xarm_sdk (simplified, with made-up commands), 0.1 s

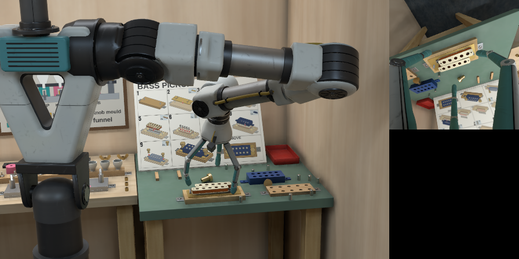R 425 -299 63, 33 11 -94, 52 81 28, 128, tips 0 -72 200, 60 35 199, -60 35 200. Base. Camera -1154 -473 653, 95 13 -27, 13 -99 -3
arm.set_servo_cartesian([424.7, -299.2, 62.5, 163.3, 12.0, 143.6])
arm.set_gripper_position(623)
arm.move_thumb(0.0, -71.6, 199.7)
arm.move_index(60.2, 35.1, 199.4)
arm.move_middle(-60.5, 35.4, 199.8)
base.move(0.0, 0.0, 0.0)

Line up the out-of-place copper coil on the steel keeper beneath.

arm.set_servo_cartesian([427.6, -296.0, 63.7, 170.5, 14.4, 164.8])
arm.set_gripper_position(622)
arm.move_thumb(0.0, -70.7, 199.4)
arm.move_index(59.8, 35.2, 199.4)
arm.move_middle(-60.2, 35.1, 199.8)
base.move(0.1, 0.1, 0.0)
